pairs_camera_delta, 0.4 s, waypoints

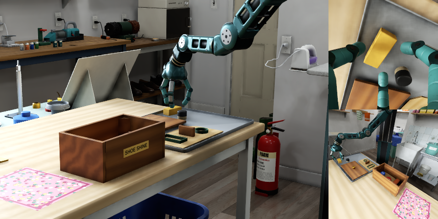R 40 -29 2117, -1 97 23, 72 17 -68, 63, tips 0 -40 153, 34 20 153, -34 20 152. Base. Camera 512, 1 -97 -23

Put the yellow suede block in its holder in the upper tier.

position x=+0 y=+20 z=+4 rotation rx=-0.1 ry=-0.1 rz=-0.1 grip=-10 thumb thumb_x=+0 thumb_y=+3 thumb_z=+0 index index_x=-3 index_y=-2 index_z=+0 middle middle_x=+2 middle_y=-1 middle_z=+0 | base forward=+0 left=+0 turn_left=+0.0
